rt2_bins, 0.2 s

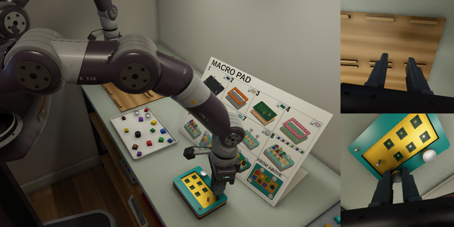R 567 -271 45, -2 0 -100, 19 98 0, 21. L 365 441 120, -1 -1 -100, -15 99 0, 36. Base. Camera 321 -674 683, 20 75 -63, 96 -27 -1

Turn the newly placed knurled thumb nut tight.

0 128 128 128 126 128 38 209 128 128 128 128 128 128 158 128 128 128
